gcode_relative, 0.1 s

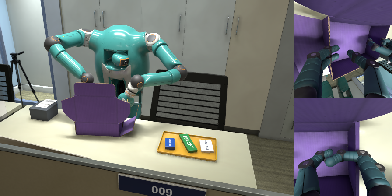R 550 -83 52, 33 -4 -94, 10 -99 8, 28, tips 0 -33 141, 12 -18 94, -12 41 146. L 517 97 84, 9 -48 -87, 6 -87 49, 19, tips 0 19 146, 12 -17 146, -12 -17 146. Base. Camera 1748 440 762, -90 -13 -41, -15 99 2

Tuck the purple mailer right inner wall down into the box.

T1 G91 G1 X0.0 Y0.0 Z0.0 A0.0 B0.0 C0.0 S28.3
T1 M100 (index) 0.0 -2.2 -0.6
T2 G91 G1 X0.0 Y0.0 Z0.0 A0.0 B0.0 C0.0 S25.7
